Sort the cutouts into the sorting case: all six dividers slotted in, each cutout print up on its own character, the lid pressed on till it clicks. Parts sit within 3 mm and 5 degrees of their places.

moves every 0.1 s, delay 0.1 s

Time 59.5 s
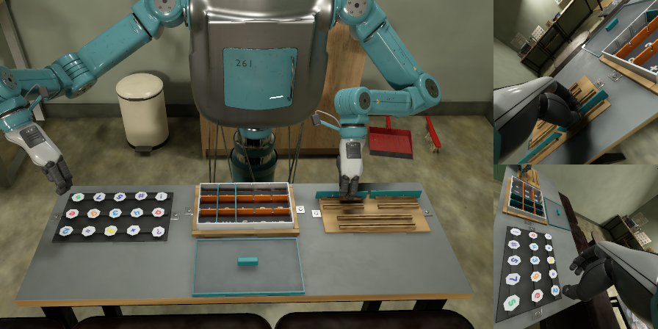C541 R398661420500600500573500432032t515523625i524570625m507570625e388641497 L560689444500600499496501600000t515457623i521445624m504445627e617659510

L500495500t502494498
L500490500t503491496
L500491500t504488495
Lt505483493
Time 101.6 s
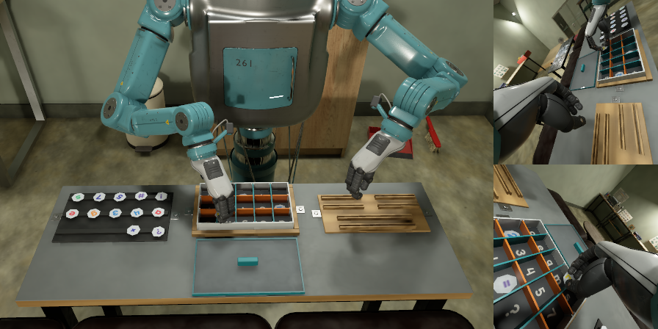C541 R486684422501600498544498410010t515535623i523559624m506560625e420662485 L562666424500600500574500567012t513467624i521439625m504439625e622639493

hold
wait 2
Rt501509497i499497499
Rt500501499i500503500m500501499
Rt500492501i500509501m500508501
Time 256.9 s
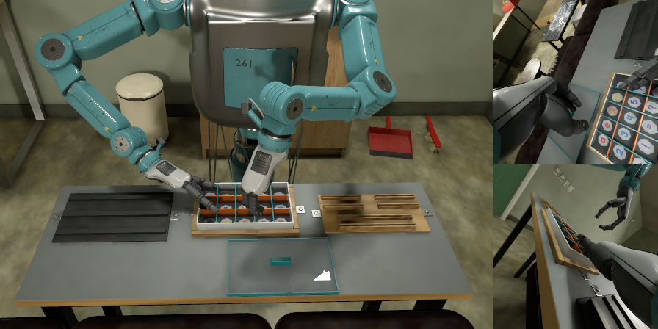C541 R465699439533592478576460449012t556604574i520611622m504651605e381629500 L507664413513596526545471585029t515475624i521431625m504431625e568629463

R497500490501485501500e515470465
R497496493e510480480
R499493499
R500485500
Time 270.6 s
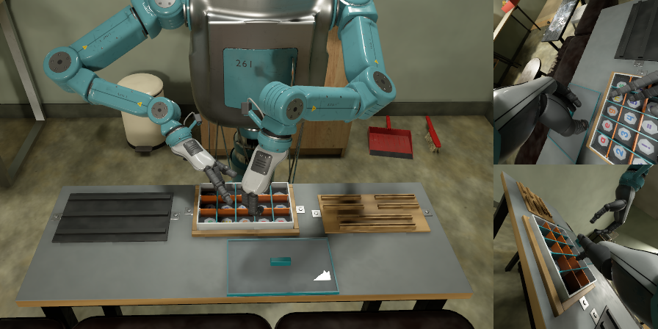C541 R476688442520595477563470429008t556604574i521605624m504651606e386637497 L507664413513596526545471584029t515475624i521431625m504431625e568630463

R473500492500486499500
R479500493500490499500
R488500496500494500500i500499501
R495500498
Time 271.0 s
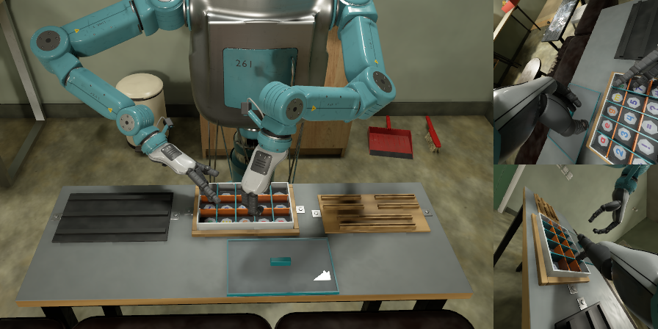C541 R466688439524595481575469441008t556604574i521604624m504651606e380625500 L507664413513596526545471585029t515475624i521431625m504431625e568630463

hold
Ri500501500
Ri500502499
R501500500501498500500
R500500498501494500500i500501500e503485489
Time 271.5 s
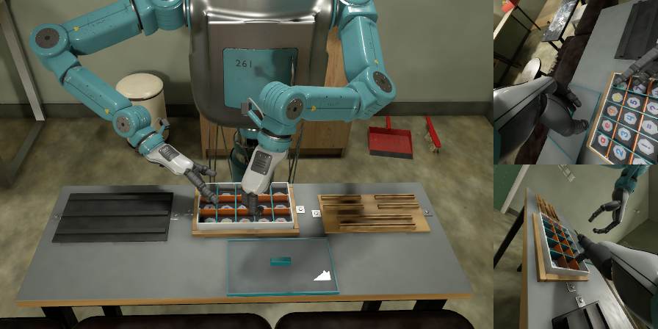C541 R466688439524595481575469442008t556604574i521603625m504651605e380623499 L507664413513596526545471584029t515475624i521431625m504431625e568630463

R500499497501490500500i500501500
R498498495500490501500e507474481
R496500494500492502500i500502499e506483486
R497500495501492501500e505490490
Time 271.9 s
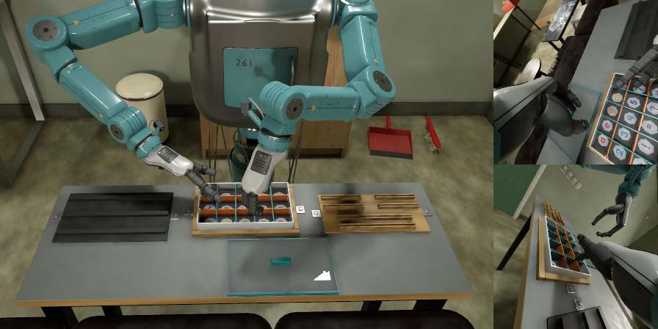C541 R466687438525595485582470451007t556604574i521603625m504651605e382615493 L507664413513596526545471584029t515475624i521431625m504431625e568629463

R499499496501492501500i500501500e503502496
R500499497500492501500e501510500
R499506497501493500500
R499514497501495500500i500503499
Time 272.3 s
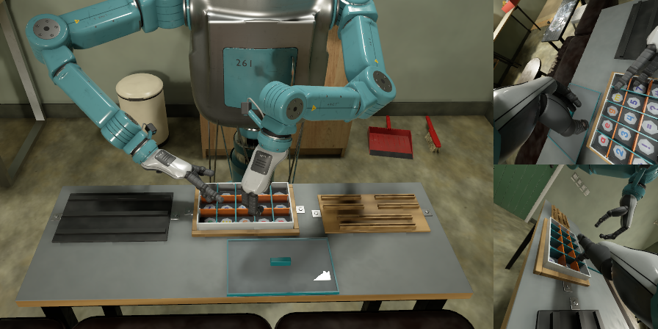C541 R465687436525596488587472460007t556604574i521603625m504651605e383615491 L507664413513596526545471585029t515475624i521431625m504431625e568629463

R500518497500497500500i500502499
R500517499
R499514500
R500510500i500499500
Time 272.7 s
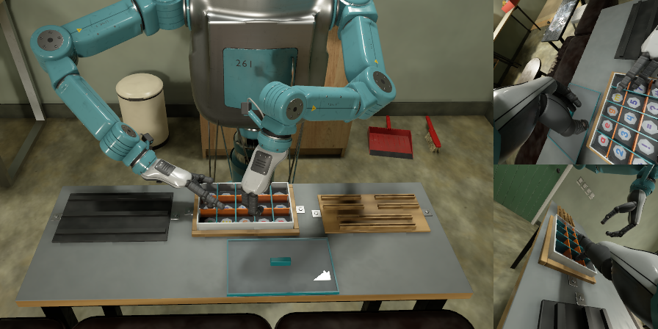C541 R465694435526596490589472464008t556604574i521605624m504651605e384621490 L507664413513596526545471585029t515475624i521431625m504431625e568630463

R500506496500496500500
R501503491500488500500
R499502488500482500500i500499501
R498501489500481500500
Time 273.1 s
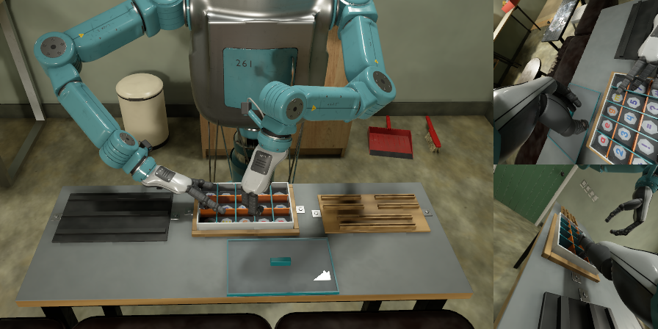C541 R465696434526596492592472471008t556604574i521604624m504651605e386625489 L507664413513596526545471585029t515475624i521431625m504431625e568630463

R497498492500486500500
R499494497i500499500e505496493
R500488499i501502499
R500482500500500501500i500502499
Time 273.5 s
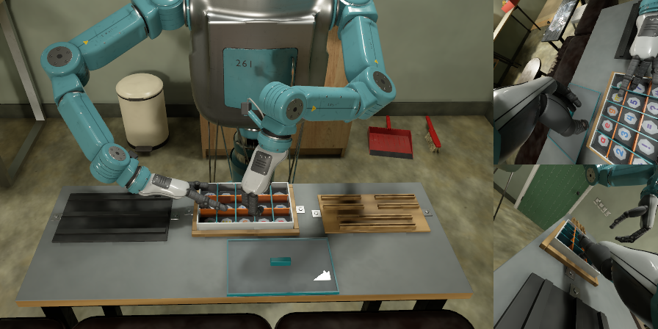C541 R464696431528596497595472490008t556604574i521603625m504651605e391628485 L507664413513596526545471585029t515475624i521431625m504431625e568629463

R500481505500502501500i500501500
R501482513500505500500
R502488522500507500500
R502495528500509500500i500502499
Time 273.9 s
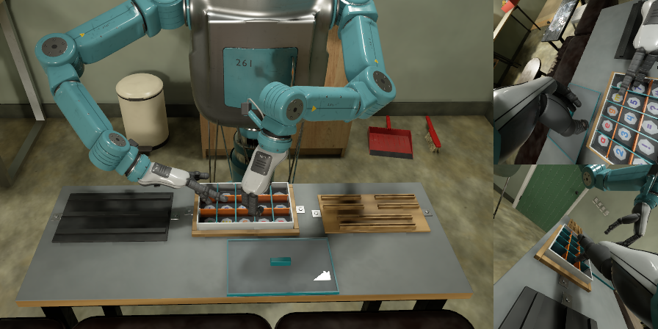C541 R464688433527596496595473487007t556604574i521602626m504651605e387623487 L507664413513596526545471584029t515475624i521431625m504431625e568629463

R503500527500509500500i500503499
R503501523500508499500
R502500515500505499500i500499500
Ri500501500
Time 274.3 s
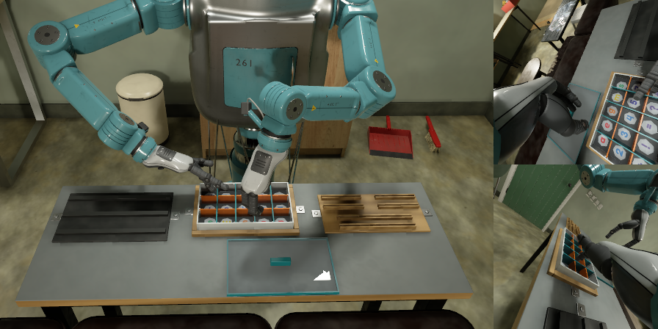C541 R465687443526596493593473475009t556604574i521605624m504651605e381620495 L507664413513596526545471584029t515475624i521431625m504431625e568629463

Ri500501500
Ri500499500
Ri500499500
R500502500i500501500
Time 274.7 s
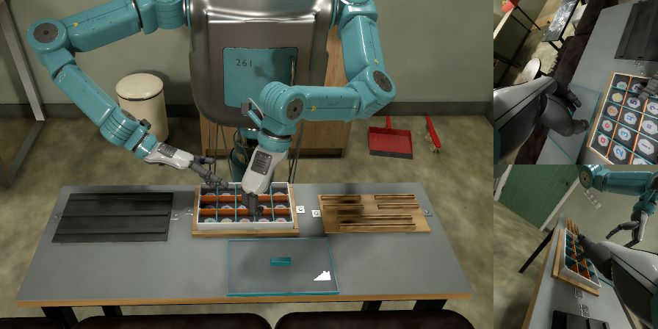C541 R465687445527596492592472474008t556604574i521604625m504651605e381619496 L507664413513596526545471584029t515475624i521431625m504431625e568629463

R499510500500500499500i500501500
R499518500500499498500e502509498
R499521500500499498500i500502499
R498519500500499498500
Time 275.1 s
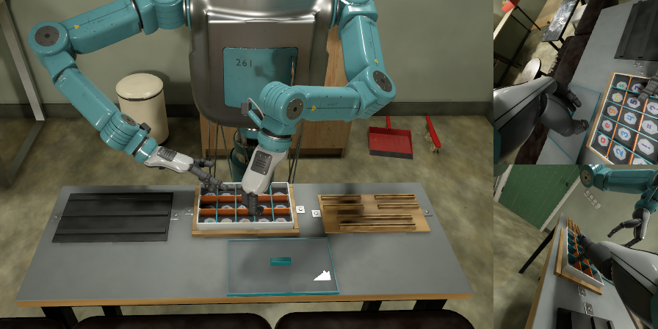C541 R465691445528596492592471474007t556604574i521602626m504651605e381621496 L507664413513596526545471584029t515475624i521431625m504431625e568629463

R499514500i500503499
R499509501499502500500i500499500
R498505503499508500500i500499500
R497502506500514500500
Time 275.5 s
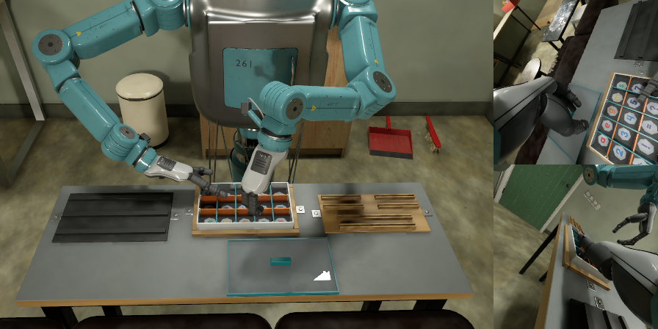C541 R465697445530595492592469474008t556604574i521604625m504651605e382625496 L507664413513596526545471585029t515475624i521431625m504431625e568630463

R498501507500514501500i500499500
R501500507500511500500i500499501
R506501507501508499500
R503500506501508499500
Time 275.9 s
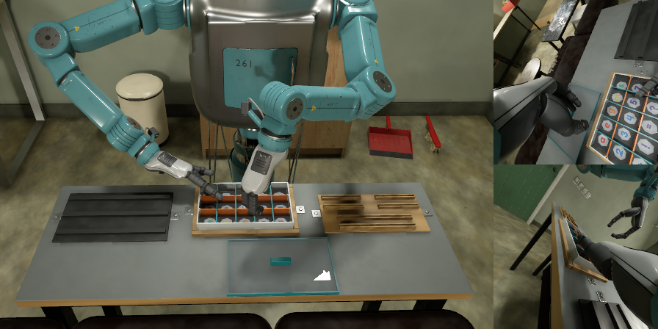C541 R464697447528595486585469458009t556604574i521606624m504651605e381620497 L507664413513596526545471585029t515475624i521431625m504431625e568630463

R500499505500510500500e508475483
R501500507500512501500e505488491
R503502507500514501500i500501500e506495491
R505502505500516501500e507500490
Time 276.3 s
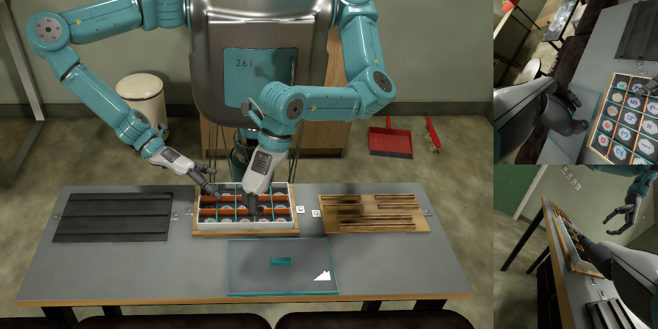C541 R466697450527595483578468446009t556604574i521605625m504651605e383611490 L507664413513596526545471585029t515475624i521431625m504431625e568629463

R505500503500515501500e505502492
R503497502501509501500e501502498
R500491501
R500483500e493492509
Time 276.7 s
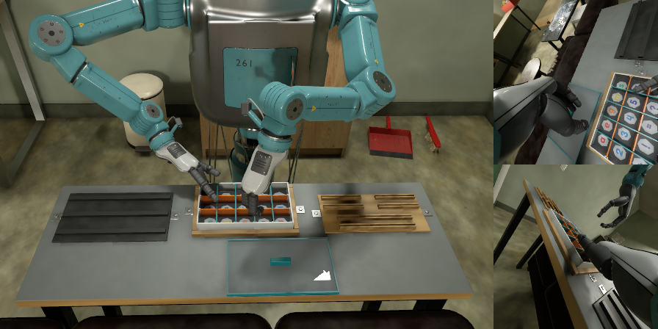C541 R467697451522595479567469432009t556604574i521605625m504651605e385611487 L507664413513596526545471584029t515475624i521431625m504431625e568629463

R501478496499501500500e494492509
R503480484499503500500
R504487473500506500500
R506494466500507500500
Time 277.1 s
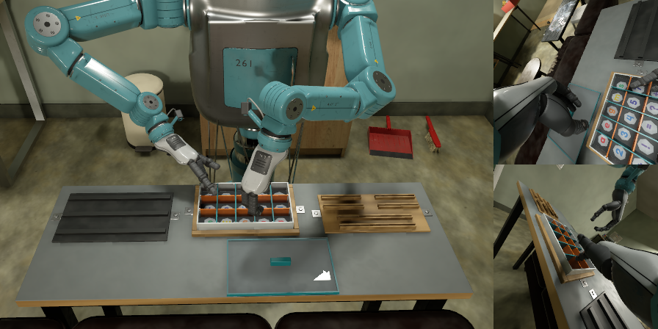C541 R467689449521595477565469431008t556604574i521604625m504651605e384608489 L507664413513596526545471585029t515475624i521431625m504431625e568629463

R506499465500507500500e521489474
R505501471500506500500e522487475
R504500479500505500500e517489482
R502500489e510497491
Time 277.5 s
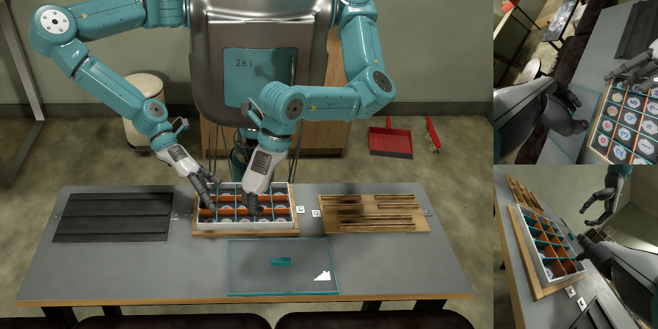C541 R469688435519595476558469425008t556604574i521604625m504652605e392603480 L507664413513596526545471585029t515475624i521431625m504431625e568629463

Re502499498
hold
hold
R500508500501500501500
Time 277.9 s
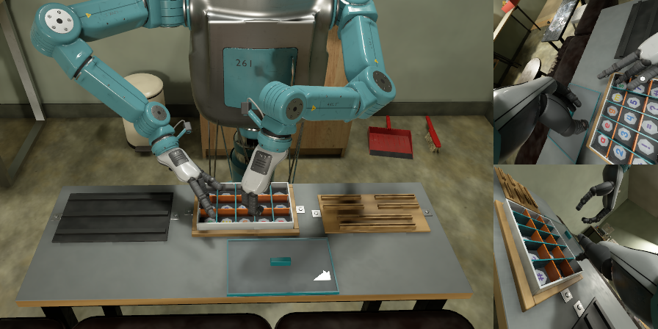C541 R470688432519595476556469423009t556604574i521604625m504652605e394602477 L507664413513596526545471585029t515475624i521431625m504431625e568629463

R501515500
R501517500502500502500
R501515500502500502500
R501512500
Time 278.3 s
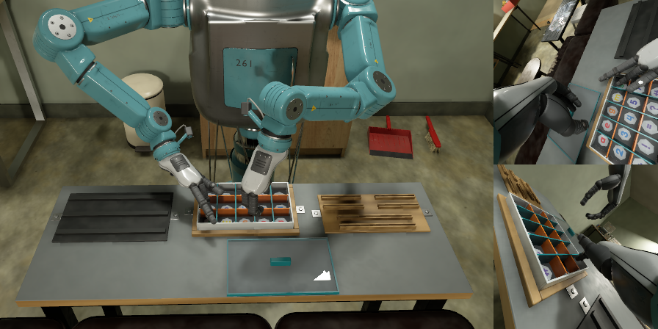C541 R470693432517596477557472423009t556604574i521604625m504652605e396605475 L507664413513596526545471584029t515475624i521431625m504431625e568629463

R500509500500499500500
R495505498500493500500
R491502495500486500500
R489500491500483500500
